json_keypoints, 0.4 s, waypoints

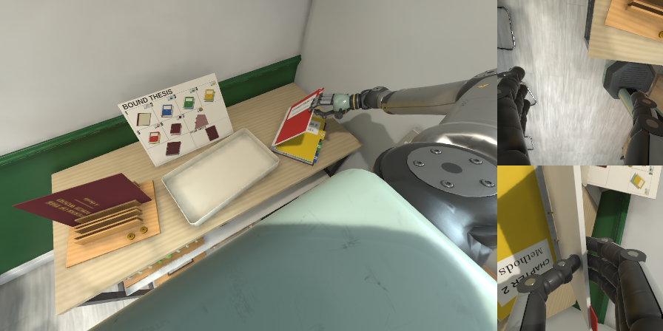R 513 -622 973, 69 49 -53, 44 29 85, 0, tips 0 -7 142, 23 10 146, 0 11 146, -23 11 146. L 389 577 1133, 0 0 -100, 0 -100 0, 126, tips 0 76 145, 23 -74 147, 0 -74 147, -23 -74 147. Base. Head -32 58. Camera 113 -38 1552, 45 -27 -85, -52 -85 0
{"right": {"points": [430.3, -680.9, 1036.4, 508.9, -624.7, 964.6, 517.9, -618.9, 981.7], "thumb": [0.0, -7.1, 142.4], "index": [23.0, 10.1, 145.7], "middle": [0.0, 10.8, 145.6], "ring": [-23.0, 11.0, 145.8]}, "left": {"points": [388.8, 577.4, 1253.1, 388.6, 504.4, 1133.0, 388.7, 650.5, 1133.1], "thumb": [0.0, 75.7, 144.9], "index": [23.0, -74.1, 146.5], "middle": [0.0, -74.1, 146.5], "ring": [-23.0, -74.1, 146.5]}, "base": [0.0, 0.0, 0.000], "head": [-0.551, 1.017]}

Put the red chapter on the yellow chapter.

{"right": {"points": [420.6, -688.8, 1030.2, 490.1, -638.1, 946.0, 500.6, -630.8, 961.4], "thumb": [0.0, 5.6, 136.8], "index": [23.0, -6.3, 137.2], "middle": [0.0, -2.5, 139.0], "ring": [-23.0, -3.2, 138.9]}, "left": {"points": [388.9, 577.5, 1252.9, 388.6, 504.4, 1133.0, 388.7, 650.5, 1132.9]}, "head": [-0.549, 1.017]}
